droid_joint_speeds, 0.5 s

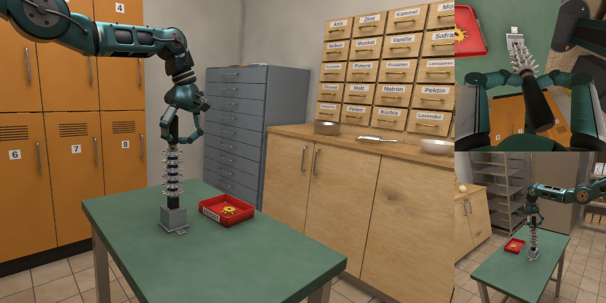R joints -2 52 42 -11 -73 -152, 636 18 244, -26 11 -96, -87 40 28, 24, tips 0 -22 135, 17 10 134, -16 10 134. Torso joints 811. Base. Camera 325 -635 391, 59 78 -23, 80 -60 4

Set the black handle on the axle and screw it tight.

[-0.01, 0.00, -0.01, -0.36, -0.36, 1.31, 0.94, 0.000, 0.004, -0.002, -0.006, -0.004, -0.006, 0.004, -0.004, -0.004, 0.000, 0.000, 0.000, 0.000]
